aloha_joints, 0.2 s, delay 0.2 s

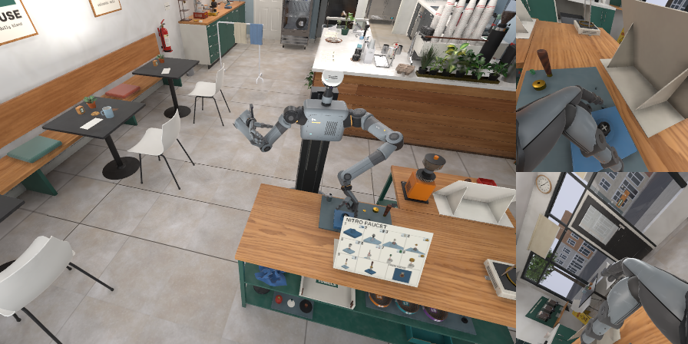R joints 4 31 57 119 -86 81 -118, 418 -365 515, 42 91 1, 90 -42 -10, 96, tips 17 -13 122, 29 106 123, 6 107 125, -18 107 121. L joints 79 54 -100 103 -142 69 2, 590 153 91, 61 -36 -71, -24 -93 27, 71, tips 17 13 122, 29 -105 124, 6 -44 75, -13 -40 67. Torso joints 680. Base. Camera 1649 -282 1315, -74 -8 -67, -11 99 0
[1.385, 0.951, -1.739, 1.802, -2.482, 1.200, 0.041, 0.74, 0.017, 0.013, 0.122, 0.029, -0.105, 0.124, 0.006, -0.044, 0.075, -0.013, -0.040, 0.067, 0.074, 0.539, 0.992, 2.074, -1.500, 1.409, -2.057, 1.00, 0.017, -0.013, 0.122, 0.029, 0.106, 0.123, 0.006, 0.107, 0.125, -0.018, 0.107, 0.121, 0.680, 0.000, 0.000, 0.000]

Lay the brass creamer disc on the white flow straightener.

[1.418, 0.989, -1.714, 1.790, -2.283, 1.275, -0.058, 0.49, 0.017, -0.004, 0.122, 0.027, -0.087, 0.122, 0.006, -0.044, 0.074, -0.013, -0.041, 0.066, 0.074, 0.539, 0.991, 2.075, -1.501, 1.409, -2.055, 1.00, 0.017, -0.013, 0.122, 0.029, 0.106, 0.124, 0.006, 0.107, 0.125, -0.018, 0.107, 0.121, 0.680, 0.000, 0.000, 0.000]
